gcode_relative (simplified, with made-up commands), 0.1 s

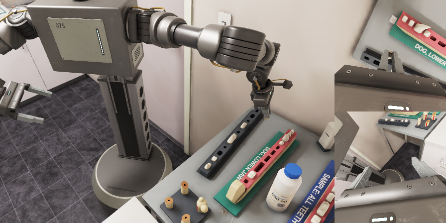R 355 -71 252, -31 79 -52, 95 28 -15, 110. L 106 716 105, -2 34 -94, 95 -29 -13, 11. Base. Camera 874 498 764, -72 -18 -66, -20 98 -5

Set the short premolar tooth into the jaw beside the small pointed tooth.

T2 G91 G1 X12.2 Y2.6 Z0.1 A-1.2 B1.2 C-9.9 S0.0
